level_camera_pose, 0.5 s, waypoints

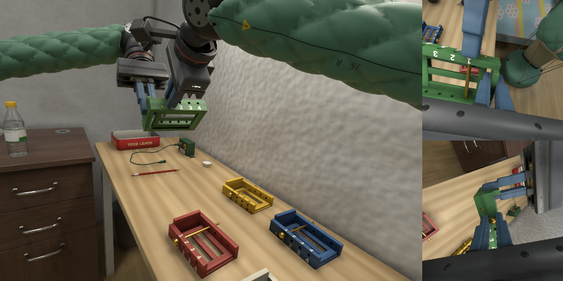R -78 49 462, -36 69 63, -32 -72 61, 12. L -130 77 475, 33 71 -62, -88 -1 -48, 9. Camera 350, 3 28 96, 100 -10 0
R480512365464569563468428561012 L467519369533571438412499452009

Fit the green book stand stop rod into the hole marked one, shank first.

R480512365464569563468428561028 L467519369533571438412499452000
